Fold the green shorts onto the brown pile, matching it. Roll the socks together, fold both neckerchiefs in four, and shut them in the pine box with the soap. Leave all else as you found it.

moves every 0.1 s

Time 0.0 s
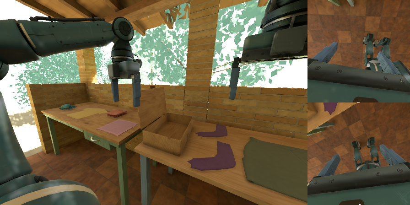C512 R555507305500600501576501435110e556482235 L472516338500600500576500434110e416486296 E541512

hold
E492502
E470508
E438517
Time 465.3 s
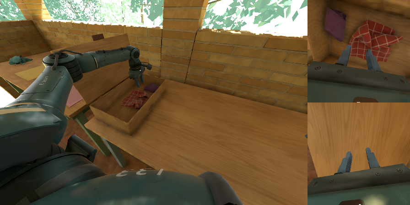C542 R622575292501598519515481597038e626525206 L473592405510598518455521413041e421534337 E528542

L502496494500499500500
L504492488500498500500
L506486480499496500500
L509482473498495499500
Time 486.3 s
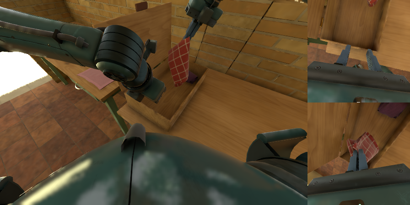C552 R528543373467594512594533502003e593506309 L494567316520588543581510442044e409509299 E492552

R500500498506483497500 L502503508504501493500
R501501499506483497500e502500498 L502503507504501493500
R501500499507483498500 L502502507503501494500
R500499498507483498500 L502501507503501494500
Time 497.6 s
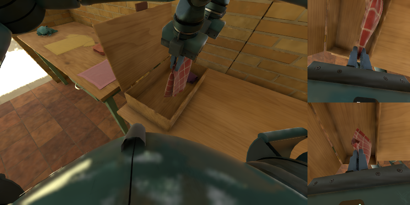C552 R534552363477597499581518445003e596506307 L515553337498597524581516443010e444499302 E492552

R501501500498507501500 L498499497499500503500
R501501500499503500500
R501500500500501500500 L499500499
L499500499499500500500
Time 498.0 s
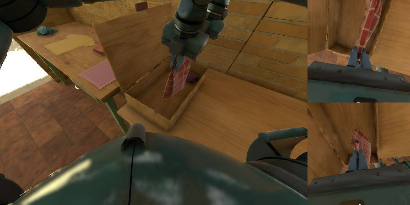C552 R534553363477597498577517439003e596505307 L515553336495597523580518443010e445499301 E492552

hold
hold
hold
hold
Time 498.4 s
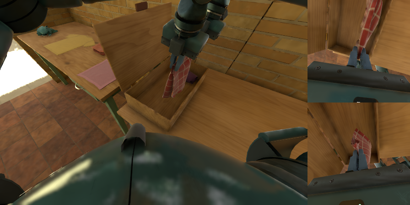C552 R534553363477597498577517439003e596505307 L515553336495597523580517443010e445499301 E492552

hold
hold
R505502502 L503503500
R509505503 L506506500
R513510503 L511511500
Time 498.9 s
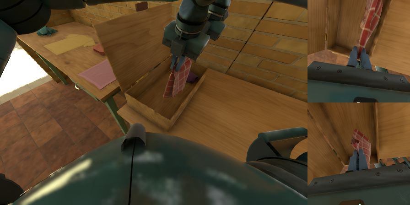C552 R536554363477597498577517439003e597506306 L516554336495597523580517443010e447500302 E492552

R515514503 L513515500
R517518503501500499500 L514518500499500501500
R517521503 L514521500
R514522503501499499500 L511523500e512509501
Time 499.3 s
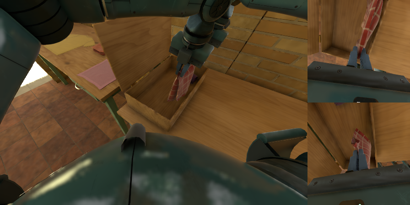C552 R542561364477597498577517438003e600510305 L522561337494597522580517443010e453504303 E492552

R510523502e505506498 L507524500
R505524502502500501500 L503525499500500501500
R502526502503500502500 L500527498501500502500
R500525503503500502500 L498526500502500503500
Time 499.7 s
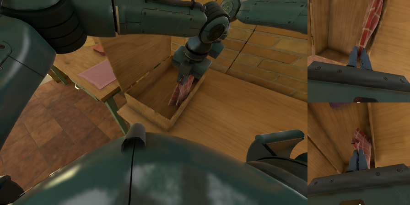C552 R544571364476597500577519439003e603514304 L524571337493597523580519443010e456508303 E492552

R497522505503500503500 L495523503502499503500
R490518510504500503500 L488519507503499504500
R484516515504500504500 L482517512503500504500
R482515517504501504500 L479516514503500504500
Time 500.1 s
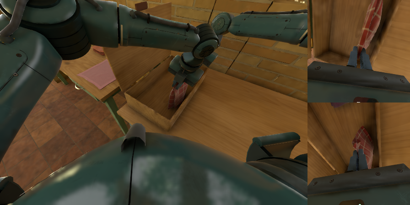C552 R540579368471596504575525439003e602518307 L520579340488596527580526445010e456511305 E492552

R483515516504501504500 L479517513502499504500
R484515515504500503500e489505510 L481517512502499504500e495503502
R484516515504500503500e488504510 L482517512502500504500
R485516515503500503500 L482517512503500504500
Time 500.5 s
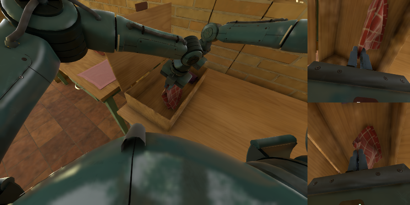C552 R532586373467594508573531439003e597520311 L512586346482594530578532447010e454513306 E492552

R485517514503500503500 L482518512503499503500
R486517514504501503500 L483518511502499503500
R486518514504501503500 L484519510502500503500
R487518513503500503500 L484520510502500503500
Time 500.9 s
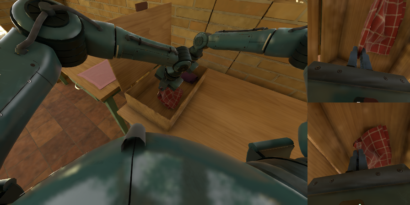C552 R525594378462592512571537440003e592525315 L505594351478592533577538449010e452517307 E492552

R487519513503500503500 L484521510502499503500
R487519513504500503500 L484521510502499504500
R488519512504501503500 L485521509502500504500e496519504
R490518511503501503500 L488520508502500503500e495518503
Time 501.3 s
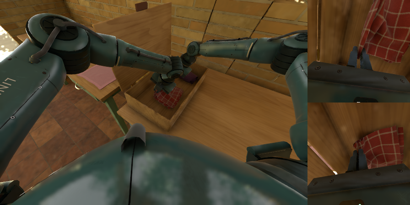C552 R519602383458590515569542441003e587531318 L499602356473589536576543451010e451523308 E492552

R492516510503500503500 L489517507502499503500e496519503
R494511508 L491513504e495514502
R496508506502500502500 L493510502501500501500e496511502
L496506501501500501500e497508501
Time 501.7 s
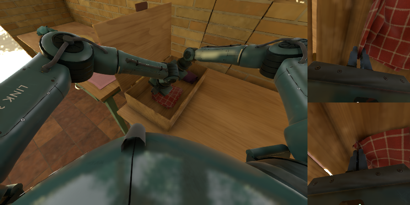C552 R516608385455588517567546441003e584535320 L496607358470588538575546452010e449529309 E492552

Le498503500
hold
hold
R500501504502500500500 L496502501
